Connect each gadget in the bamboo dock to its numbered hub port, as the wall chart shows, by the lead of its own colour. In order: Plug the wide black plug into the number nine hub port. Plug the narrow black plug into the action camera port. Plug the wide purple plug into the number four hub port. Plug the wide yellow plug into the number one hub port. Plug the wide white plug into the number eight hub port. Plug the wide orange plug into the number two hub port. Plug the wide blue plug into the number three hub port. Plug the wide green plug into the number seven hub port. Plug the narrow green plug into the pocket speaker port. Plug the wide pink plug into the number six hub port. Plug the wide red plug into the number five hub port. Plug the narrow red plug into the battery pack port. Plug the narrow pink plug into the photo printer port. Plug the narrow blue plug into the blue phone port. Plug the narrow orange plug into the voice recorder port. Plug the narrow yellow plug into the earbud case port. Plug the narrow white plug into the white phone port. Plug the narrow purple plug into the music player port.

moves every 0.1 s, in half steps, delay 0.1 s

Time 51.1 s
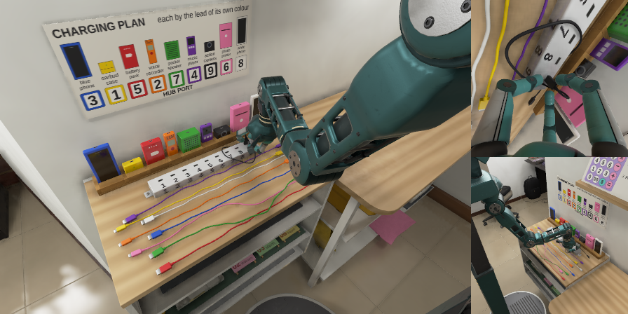C542 R516635422463579549455439565028t500476654i518510653m481511652e544585342

R528440466514496505500t500501500
R529432470520486497500t500508497m501500500
R530434488521474486500t500509497
R529446515519466477500t500506498
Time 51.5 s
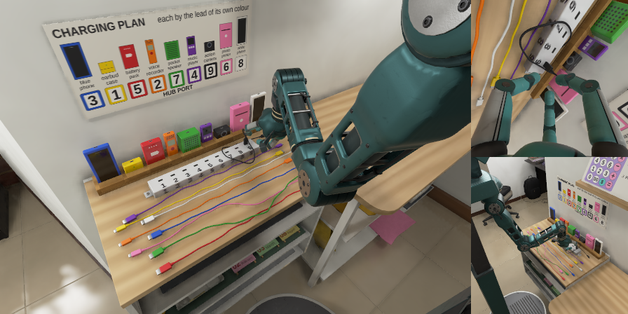C542 R522622415460573555450432554028t500475654i518510653m482511652e548589332

R527460543511462470500t500503499
R524470560503462464500
R522480569494466462500
R520486569488468462500
